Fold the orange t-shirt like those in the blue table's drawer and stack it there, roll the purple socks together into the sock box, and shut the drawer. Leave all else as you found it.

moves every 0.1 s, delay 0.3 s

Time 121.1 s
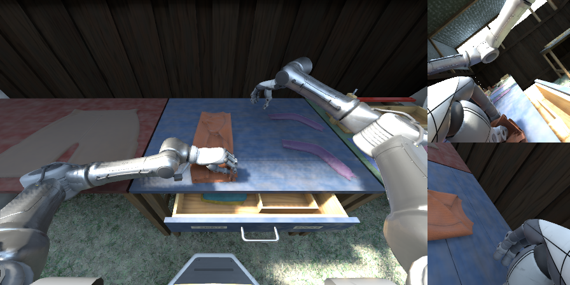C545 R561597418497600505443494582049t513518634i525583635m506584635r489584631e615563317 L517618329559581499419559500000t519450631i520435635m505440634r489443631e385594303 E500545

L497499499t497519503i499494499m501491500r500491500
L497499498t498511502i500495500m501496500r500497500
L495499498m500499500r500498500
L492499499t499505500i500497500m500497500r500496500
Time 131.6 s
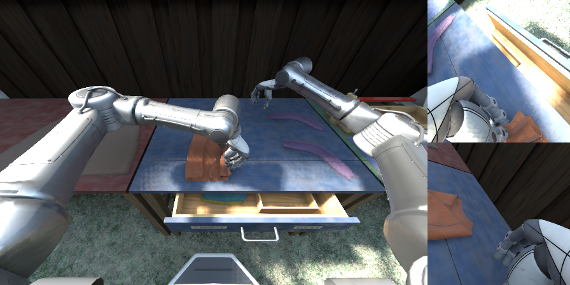C545 R561597418497600505443494582049t513518634i525583635m506584635r489584631e615563317 L516614335462593502407462504000t518452632i526439637m505442635r489447632e425552335 E500545

L514489499500498494500t504466480
L514489498500498494500t504466480
L514489498500498493500t504466480m499512494
L514492498500499495500t504466480
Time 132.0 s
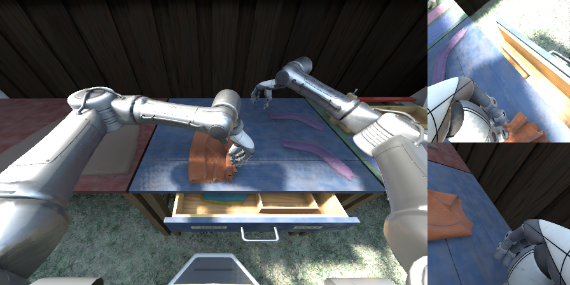C545 R561597418497600505443494582049t513518634i525583635m506584635r489584631e615563317 L522609335472596501404472503000t518452632i527439637m506442635r489447632e424553335 E500545

L513496498t504466480
L513498498500500499500t504466480
L512500498t504466480
L512500498t504466480
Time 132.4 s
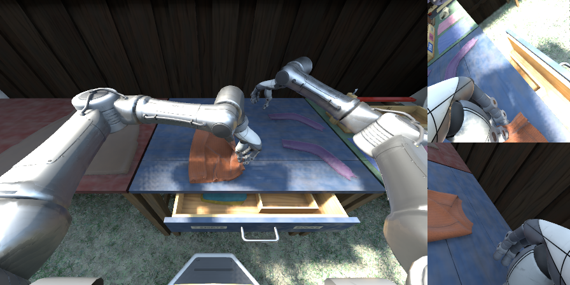C545 R561597418497600505443494582049t513518634i525583635m506584635r489584631e615563317 L528606334479598500402479501000t518452632i527440637m506442635r489447632e426554335 E500545

L512499498t504466480
L509499498t504466480
Lt504466480
Lt504466480
